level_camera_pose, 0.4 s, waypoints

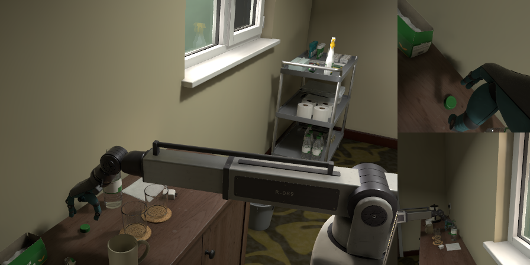R -338 745 1037, 0 100 0, -97 0 25, 65, tips 15 6 122, 24 87 123, 7 87 123, -9 31 78, -18 32 70. Camera 806, 1 40 92, 100 -3 0
R415686509500600500403500525065t500500500i500500500m500500500r500500500l500500500

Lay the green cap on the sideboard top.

R419667508500600501403500524092t500486500i500515496m500516500l500500501
